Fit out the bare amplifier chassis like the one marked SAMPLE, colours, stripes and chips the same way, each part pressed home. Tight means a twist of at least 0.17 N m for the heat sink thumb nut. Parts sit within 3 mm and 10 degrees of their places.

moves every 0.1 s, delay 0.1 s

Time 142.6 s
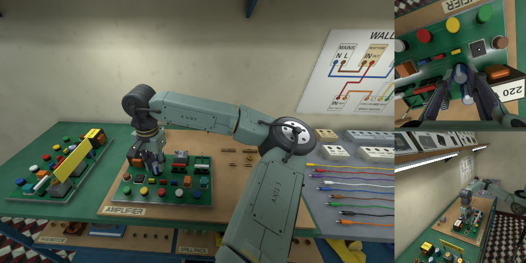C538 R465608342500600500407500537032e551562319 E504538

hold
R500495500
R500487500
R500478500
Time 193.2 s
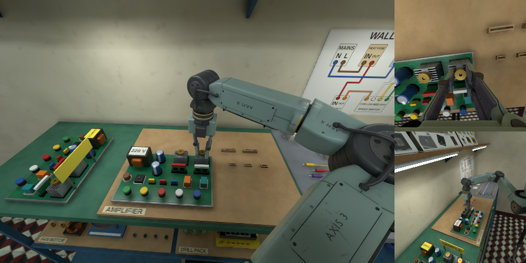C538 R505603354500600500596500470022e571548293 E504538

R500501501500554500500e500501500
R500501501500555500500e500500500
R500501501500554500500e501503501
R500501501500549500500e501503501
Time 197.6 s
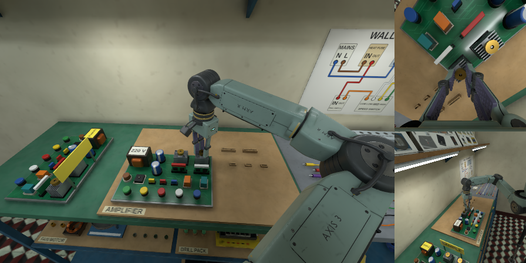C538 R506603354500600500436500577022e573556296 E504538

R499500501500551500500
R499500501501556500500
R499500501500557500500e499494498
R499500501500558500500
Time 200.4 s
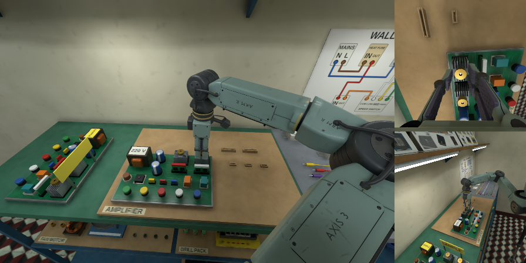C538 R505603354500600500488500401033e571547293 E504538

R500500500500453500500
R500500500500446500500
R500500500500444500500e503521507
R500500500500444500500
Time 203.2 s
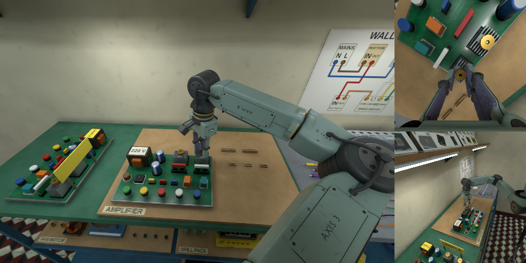C538 R505603354500600500453500588022e573557296 E504538

R499500501500557500500
R499500501500558500500e497483494
R499500501501557500500e499496498
R499500501501558500500e500499499
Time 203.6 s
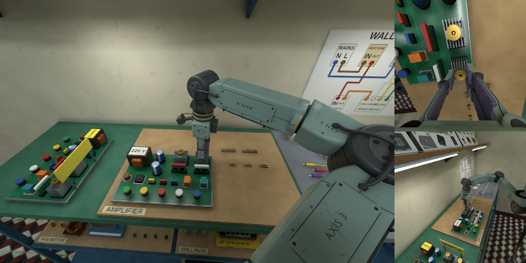C538 R505603354500600500532500595022e572549293 E504538

R499500501500557500500e501502500
R499500501500556500500
R500500501501556500500e501501500
R500500500501557500500e501501500
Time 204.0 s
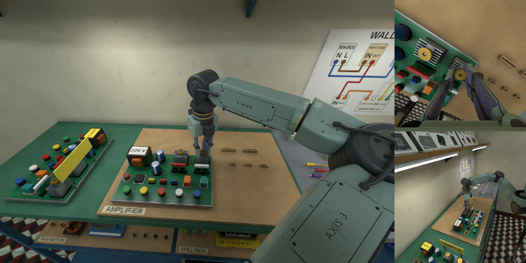C538 R505603354500600500592500538022e571547293 E504538

R499500500500556500500e501503501
R499500500500556501500e500500500
R499500500500557501500e501504501
R499500500500557500500e500499499
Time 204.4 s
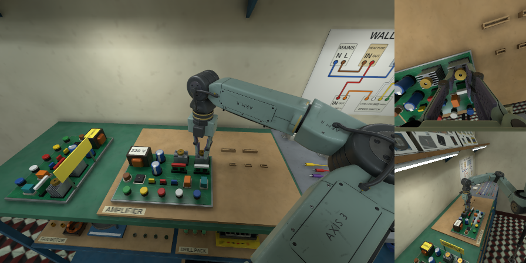C538 R505603354500600500590500456022e572548293 E504538

R499500500500557501500e500501500
R499500500500555501500e500500500
R499500500500550501500
R499500500500542500500
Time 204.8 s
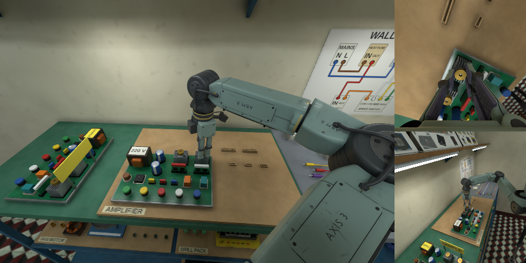C538 R505603354500600500526500403022e572548293 E504538

R499500500500525500500
hold
hold
hold
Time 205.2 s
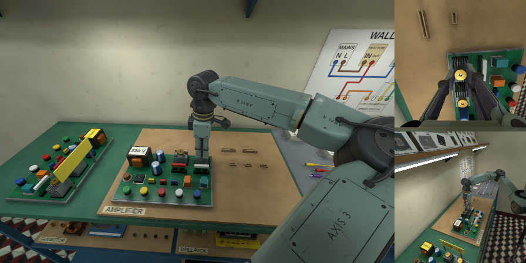C538 R506603354500600500486500401022e570544292 E504538

R499500500500500501511
hold
hold
hold
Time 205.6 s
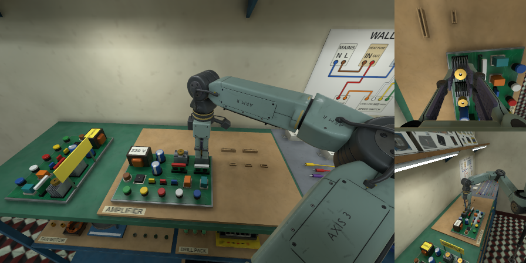C538 R505603354500600500486500401030e571544292 E504538

R500500500500490500500
R500500500500473500500
R500500500500459500500e504517506
R500500500500449500500
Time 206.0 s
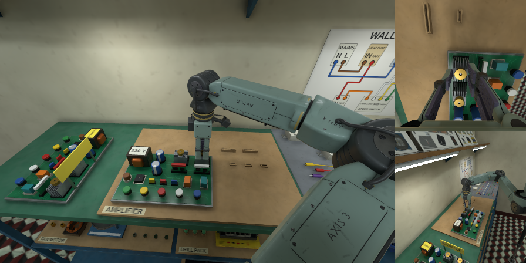C538 R505603354500600500504500400033e571546292 E504538

R500500500501446499500
R499500500501444500500
R500501500500443500500
R500501500500444499500
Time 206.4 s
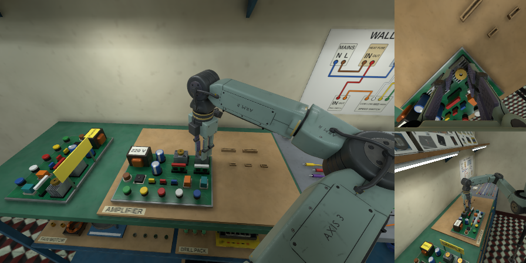C538 R505603354500600501575501434033e573554295 E504538

R500500500500443499500e501506502
R499500500500444500500
R500500500500444500500e500500500
R500500500500444500500e500496498
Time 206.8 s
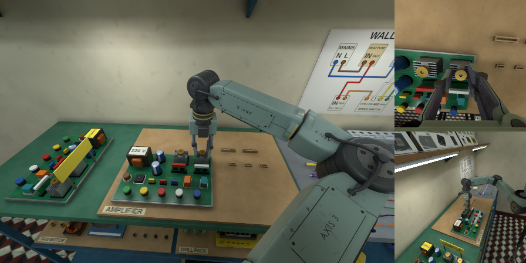C538 R505603355500600500599500512033e573559297 E504538

R500499499500443500500e500498499
R500500499500443500500e499495499
R500500500500444500500
R500500500500443500500e500500500
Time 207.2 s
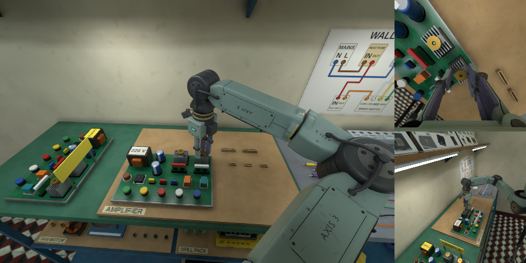C538 R505603354500600500557500582033e573557296 E504538

R500500500500444500500e500498499
R501500500500443499500
R500500500500447500500e500498499
R500501500500452500500
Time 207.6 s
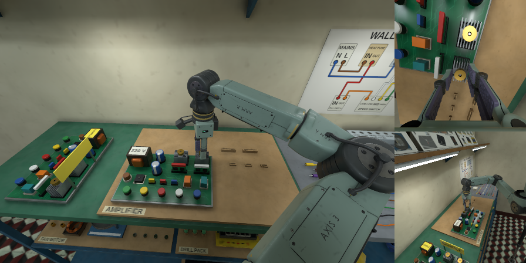C538 R505603354500600500476500597033e573558297 E504538

R501500500500466500478
R500500500500484500500
hold
hold
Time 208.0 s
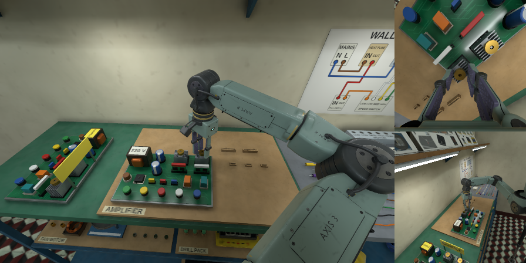C538 R505603354500600500432500573030e573559297 E504538

hold
hold
hold
hold
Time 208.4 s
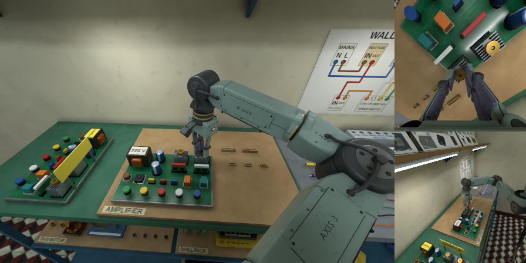C538 R505603354500600500432500573023e573559297 E504538

R499500501500510500500
R499500501501527500500
R499500501501542500500
R499500501500552501500
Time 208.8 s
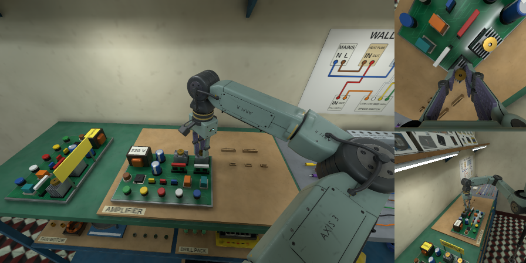C538 R505603354500600500445500584022e573557297 E504538

R499500501500556501500e498479492
R499500501500558500500
R499500500500557500500e498491497
R499500500501557500500e499497499
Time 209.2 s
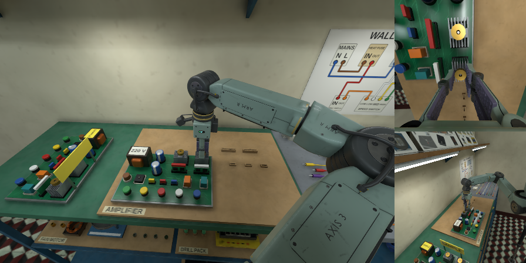C538 R505603354500600500522500598022e572549294 E504538

R499500500501557500500e500500500
R499500500500558500500e500499500
R499500500500557500500e500501501
R499500500500556500500e500500500
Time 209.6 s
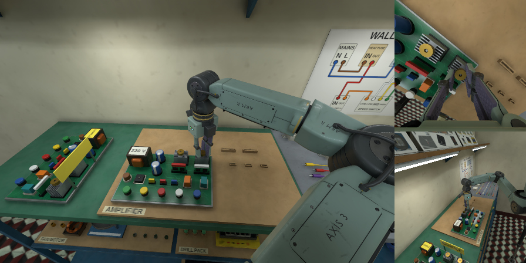C538 R505603354500600500588500547022e572549293 E504538

R499500500500556500500e499496499
R499500500500557501500e500500500
R499500500500557501500e500500500
R499500500500556501500e500503501
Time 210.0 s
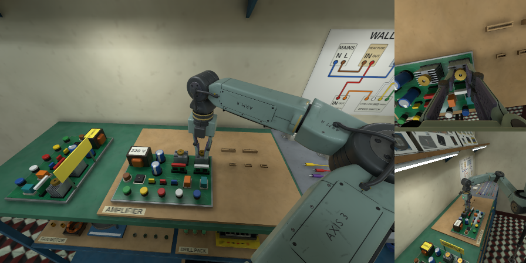C538 R505603354500600500594500465022e572549293 E504538

R499500500500556500500e499498500
R499500500500557501500e500502501
R499500500500554501500e500500500
R499500500500549501500
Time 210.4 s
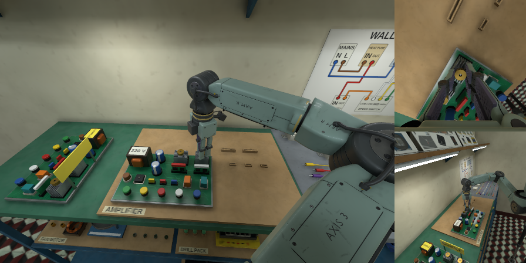C538 R505603354500600500537500407022e572548293 E504538

R499500500500534500500
R499500500500516500500
hold
hold
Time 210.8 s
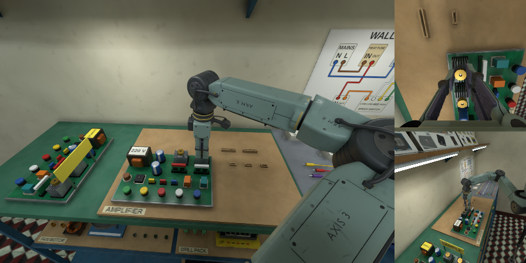C538 R506603354500600500486500401022e571545292 E504538

R499500500500499500511
hold
R499500500
hold
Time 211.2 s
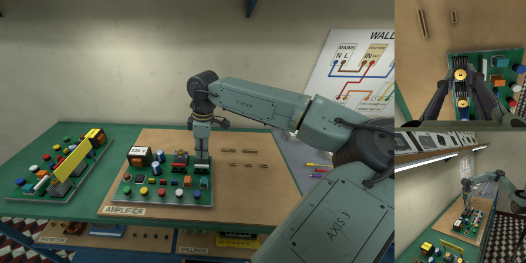C538 R505603354500600500486500401028e571545292 E504538

R500500500500497501500
R500500500500482500500
R500500500500466500500
R499500500500453500500e504520507
